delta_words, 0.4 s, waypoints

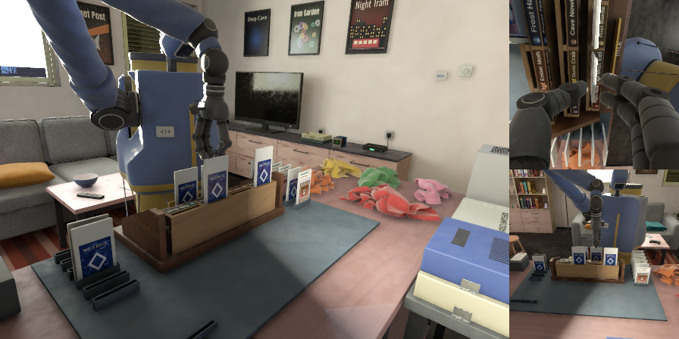R -120 221 896, -3 100 4, -74 -5 67, 18, tips 0 -21 176, 15 20 178, -15 19 178. Base. Camera 436, 1 28 96, 100 -4 0

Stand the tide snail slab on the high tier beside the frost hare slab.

R right 36 up 47 away 62 tipnear 2 tipright 1 close 10t500501501i500499501m500500501 B500500500
